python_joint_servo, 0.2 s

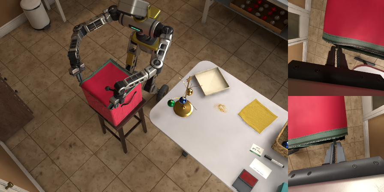R joints 75 37 -62 76 -104 83 -49, 592 -196 942, 28 24 -93, 96 -16 24, 7. L joints 91 18 -82 45 -94 81 -74, 652 157 961, 23 -13 -97, -95 17 -25, 7. Torso joints 371. Base. Camera 1257 777 2569, -41 -27 -87, -50 87 -3
right.servo_j([1.308, 0.648, -1.088, 1.328, -1.811, 1.450, -0.849])
right.gripper.move(0.007)
left.servo_j([1.587, 0.309, -1.436, 0.779, -1.649, 1.417, -1.289])
left.gripper.move(0.007)
torso.move(0.371)
base.move(0.000, 0.000, 0.000)

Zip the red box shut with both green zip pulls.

right.servo_j([1.369, 0.590, -1.148, 1.291, -1.866, 1.540, -0.828])
right.gripper.move(0.000)
left.servo_j([1.587, 0.309, -1.435, 0.779, -1.647, 1.418, -1.291])
left.gripper.move(0.000)
